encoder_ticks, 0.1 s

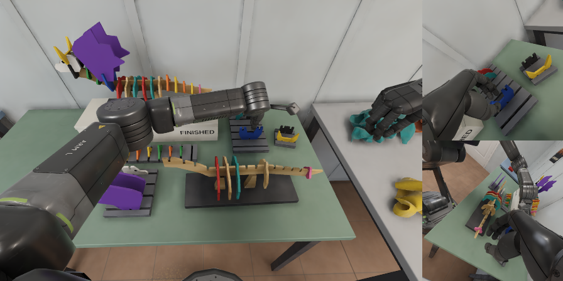R joints 102 49 -97 64 136 -95 -89, 494 -298 1067, -2 5 -100, -29 96 5, 13, tips 15 33 124, 24 61 126, 6 61 125, -10 40 66, -22 39 60. L joints 78 11 -84 73 40 -70 66, 613 -8 920, 6 0 -100, -100 3 -6, 13, tips 16 -33 124, 24 -61 125, 6 -60 125, -10 -41 66, -21 -39 60. Torso joints 312. Base. Head 14 46. Camera 85 17 1401, 65 17 -74, 24 -97 -1
3212,2610,950,2779,3592,968,1040,13,15,33,124,24,61,126,6,61,125,-10,40,66,-22,39,60,2934,2177,1096,2884,2500,1248,2801,13,16,-33,124,24,-61,125,6,-60,125,-10,-41,66,-21,-39,60,312,0,0,2048,2205,2577

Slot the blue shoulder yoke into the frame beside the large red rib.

3213,2610,950,2779,3592,968,1040,13,15,33,124,24,61,126,6,61,125,-10,40,66,-21,39,59,2930,2130,1077,2796,2475,1227,2883,13,15,-32,125,23,-61,125,5,-60,125,-10,-41,66,-21,-39,59,311,0,0,2048,2204,2577
